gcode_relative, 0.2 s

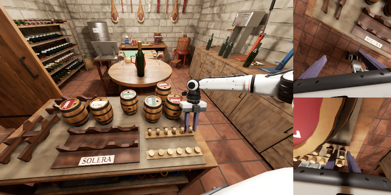R 376 -373 60, -39 11 -91, -26 -96 0, 36. L 320 390 270, 0 0 -100, 34 -94 0, 128. Base. Head -19 39. Camera 151 -28 559, 74 -25 -63, -33 -94 0

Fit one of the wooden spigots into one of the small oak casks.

T1 G91 G1 X0.0 Y0.0 Z0.0 A0.0 B0.0 C0.0 S2.9
